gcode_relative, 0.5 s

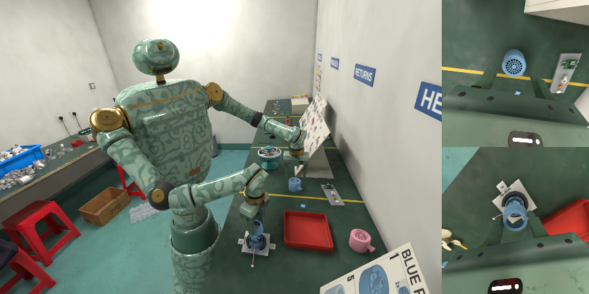R 468 1 101, -3 0 -100, -8 100 0, 50. L 422 391 84, 1 1 -100, 91 41 1, 69. Base. Camera 805 -407 669, -68 60 -42, 70 70 -13

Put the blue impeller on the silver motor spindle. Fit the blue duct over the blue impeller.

T1 G91 G1 X-1.7 Y-0.2 Z-11.9 A0.0 B0.0 C0.0 S48.9
T2 G91 G1 X0.6 Y-1.0 Z-0.6
